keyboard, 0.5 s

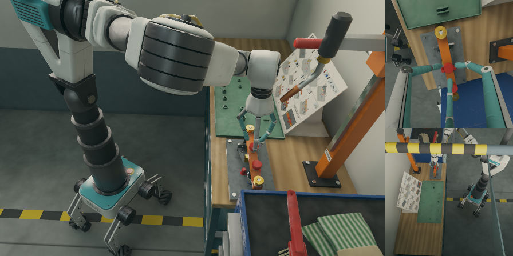R 225 658 563, 9 99 -6, 72 -11 -69, 42, tips 0 -28 199, 25 10 199, -22 17 199. Base. Camera 1583, 1 72 69, 100 -2 0

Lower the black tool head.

> a43 r17 w1 l3 z3 thumb 0 2 0 index 0 1 0 middle -1 -2 0
